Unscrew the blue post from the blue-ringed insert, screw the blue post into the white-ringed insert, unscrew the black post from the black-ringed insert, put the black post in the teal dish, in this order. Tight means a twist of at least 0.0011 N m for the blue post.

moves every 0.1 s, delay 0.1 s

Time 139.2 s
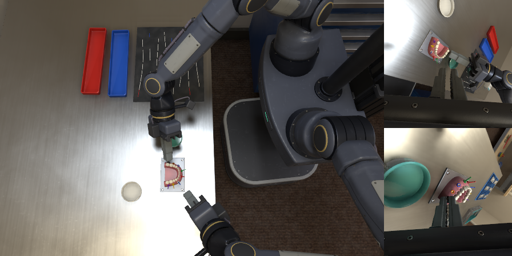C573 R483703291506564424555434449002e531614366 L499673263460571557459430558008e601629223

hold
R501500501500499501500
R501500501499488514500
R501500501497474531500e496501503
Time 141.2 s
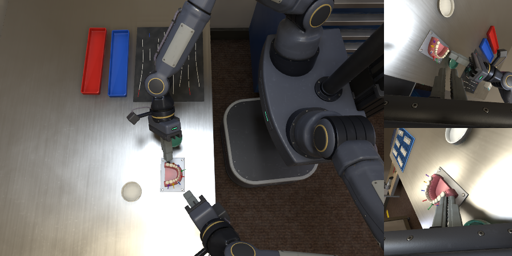C573 R484703291507564424435561545002e519619385 L499673263460571557459430558008e601628223

R500499501496466542500
R500499501496464543500
R500499501496465542500
R500499502496465542500
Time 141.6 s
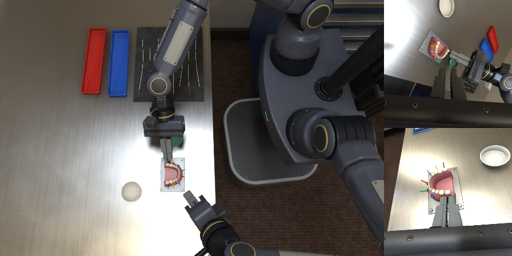C573 R483703291507564424400508498002e515623391 L499673263460571557459430558008e601628223

R500499502496464543500
R500499502496464543500
R501499502496465542500e494511510
R500498502496465542500
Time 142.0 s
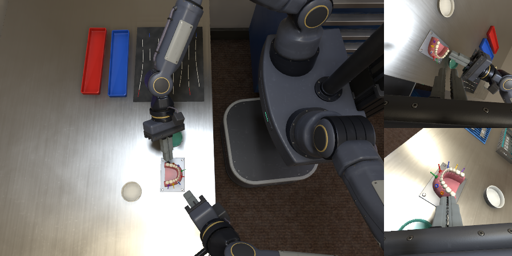C573 R483703291507564424430449451002e512629397 L499673263460571557459430558008e601628223

R500498502496465542500
R500498502496466541500
R500498502497477529500
R500497503499490512500
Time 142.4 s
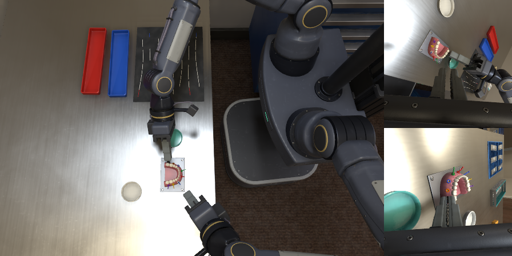C573 R483703291507564424499424435002e510634402 L499673263460571557459430558008e601628223

hold
hold
R501499501500500500500
hold
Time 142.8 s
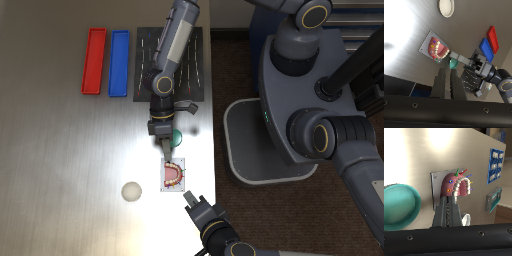C573 R483703291507565424506424436002e509635402 L499673263460571557459430558008e601628223

L501499501
hold
R501499502500500500510
R501499502500500500507
hold
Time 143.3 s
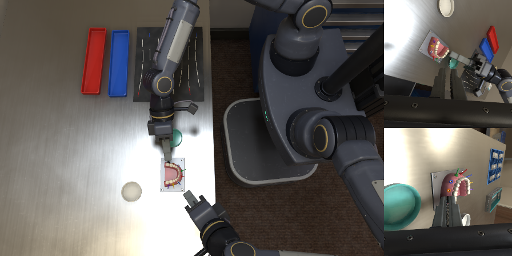C573 R483703291507565424507424436002e509635402 L499673263460571557459430558008e601628223

hold
R501499501
hold
hold
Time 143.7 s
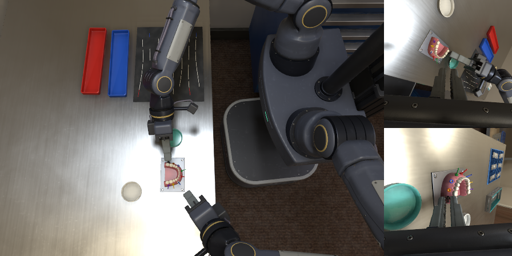C573 R483703291507565424506424436007e509635402 L499673263460571557459430558008e601628223

R501499501501510489500
R501498503502525472500
R501497503503533462500
R500499502503536458500
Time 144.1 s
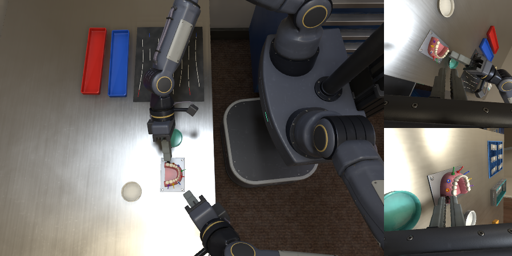C573 R483703292507564424482426436007e510633401 L499673263460571557459430558008e601628223

R501499500503536458500
R501500500504536457500
R501499501504535457500
R501499501503535458500
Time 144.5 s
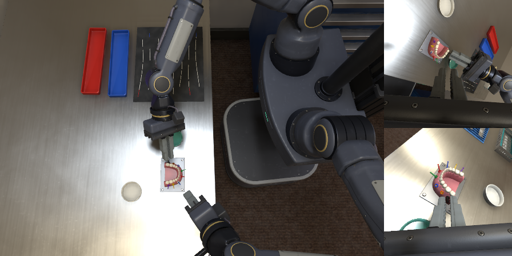C573 R483703292506564424415463462007e513627397 L499673263460571557459430558008e601628223

R501499501503536458500
R501499501504536458500
R501499501504535458500e510487482
R501500500503535458500
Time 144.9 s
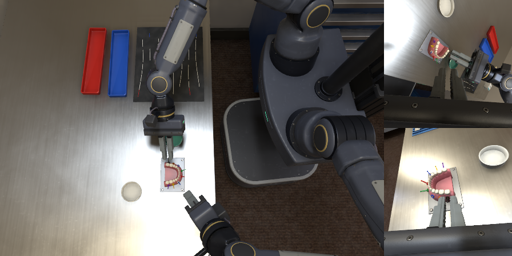C573 R483703292506564423404523512007e516623392 L499673263460571557459430558008e601628223

R500499500503536457500
R501499501504536457500
R501499501504536458500
R501500501503536458500
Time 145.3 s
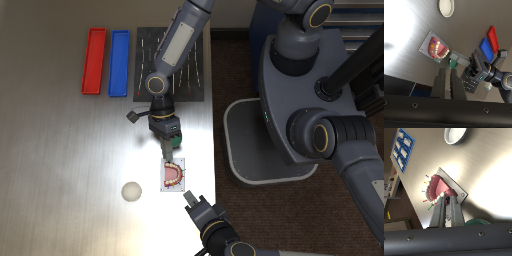C573 R483703291506564424453570555007e520618385 L499673263460571557459430558008e601628223

R501500501503536458500
R501500501503535457500
R501499500503535457500
R501500501504536457500
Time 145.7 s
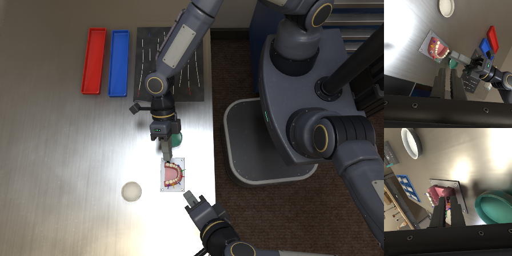C573 R483703291506564423532571562007e523616380 L499673263460571557459430558008e601628223

R501499501504536458500
R501499501503536458500
R501500500503536458500
R501500500503535458500
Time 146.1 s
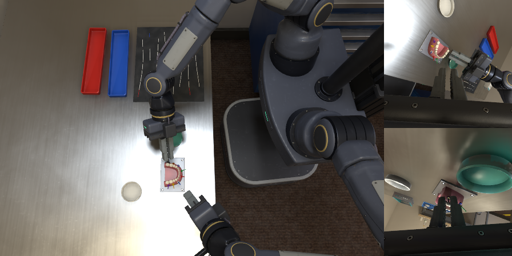C573 R483703291506564424592527530007e526614374 L499673263460571557459430558008e601628223

R500499501504536457500e508499484
R501499501504535458500
R501499500503535458500
R501500501503536458500
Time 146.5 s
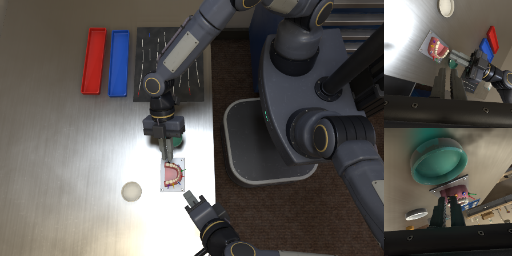C573 R483703291507564424592467480007e529614368 L499673263460571557459430558008e601628223

R501499501503527469500
R501499501502513485500
R500499501500503497500
hold
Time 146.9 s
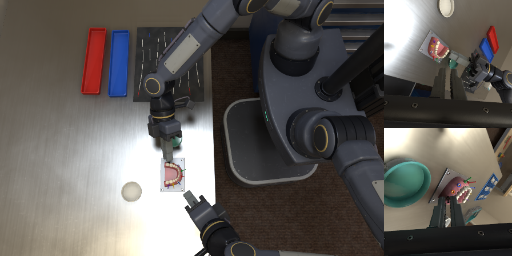C573 R483703291506565424555434449007e531613366 L499673263460571557459430558008e601628223

R501499501
R501499501500500500497
hold
hold
hold
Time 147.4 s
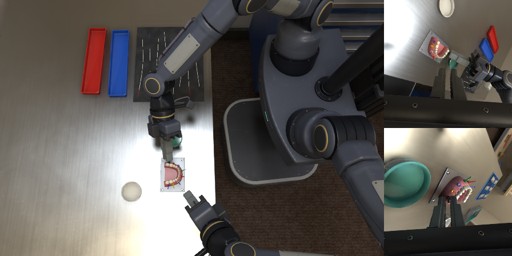C573 R483704291506564424555434449007e530614366 L499673263460571557459430558008e601628223

hold
R501500501499491511497
R501500501498476528500
R501500501497467539500
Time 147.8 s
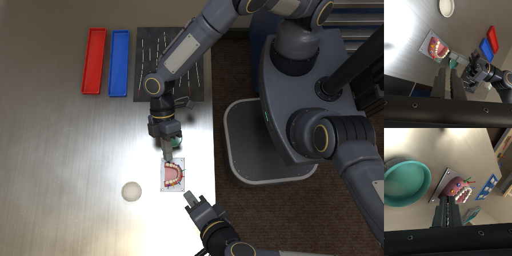C573 R483703291506564424561437452002e530614366 L499673263460571557459430558008e601628223

R501500501496464543500e495501507
R501500502496465542500
R501500502497465542500
R501500502497465542500
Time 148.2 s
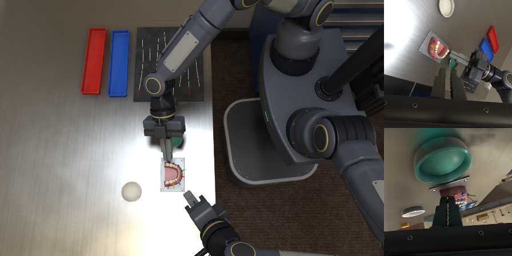C573 R483703291506564423599487497002e528614370 L499673263460571557459430558008e601628223

R500500501497464543500
R500499501497465542500
R500499501497465542500
R501499501496465542500
